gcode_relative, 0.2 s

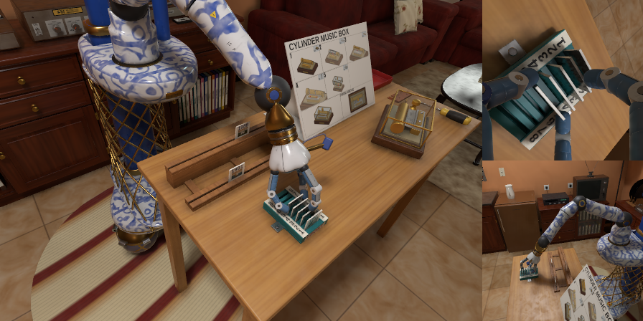R 753 75 57, 54 2 -84, 43 -86 26, 53, tips 0 -36 146, 28 16 146, -31 18 146. Base. Camera 977 -313 555, -56 49 -67, 61 79 7

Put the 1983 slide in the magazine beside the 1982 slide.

G91 G1 X0.0 Y0.0 Z0.0 A0.0 B0.0 C0.0 S50.6
M100 (thumb) 0.0 -1.5 0.6
M100 (middle) -2.4 2.0 0.9
